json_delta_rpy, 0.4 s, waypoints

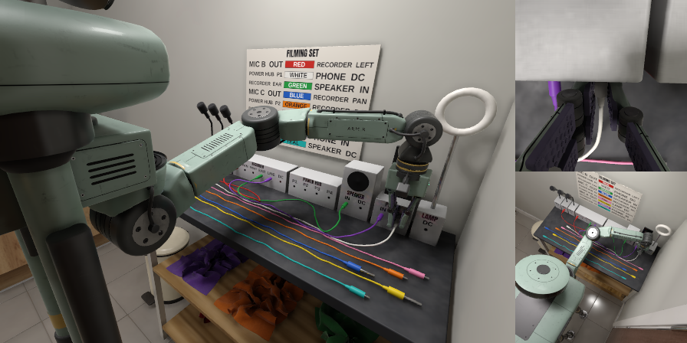R 729 -353 904, 11 0 -99, 2 -100 1, 11. Base. Camera 59 -414 1252, 73 58 -37, 63 -78 3

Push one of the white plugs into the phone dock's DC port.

{"arm": {"position": {"x": -2.0, "y": 0.4, "z": 0.5}, "rotation": {"roll": 0.0, "pitch": 0.2, "yaw": 0.0}, "grip": 0.22}, "base": {"forward": -0.3, "left": 0.2, "turn_left": 0.0}}
